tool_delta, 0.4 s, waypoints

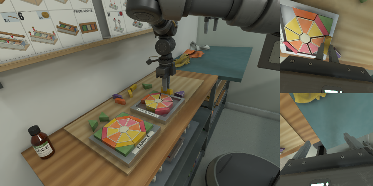R 485 146 1113, 0 100 0, 77 0 63, 110. L 102 341 667, 0 100 0, 61 0 79, 16. Base. Camera 420, -5 47 88, 100 10 0

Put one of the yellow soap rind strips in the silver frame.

R500500500 L500500508500500500497 B500500499
